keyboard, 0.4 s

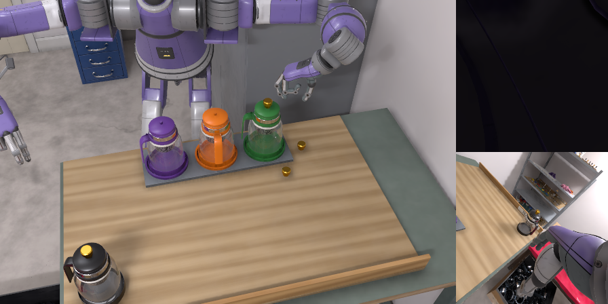R -523 872 814, -1 100 0, 55 0 -84, 87, tips 15 -4 125, 24 97 126, 6 98 125, -10 40 66. L 185 893 1024, -1 100 -1, 95 0 -30, 39, tips 15 -20 124, 24 -73 125, 6 -74 125, -10 -40 66. Base. Camera 1125, 0 74 67, 100 0 0

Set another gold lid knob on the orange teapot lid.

L> d30 f72 e17 x1
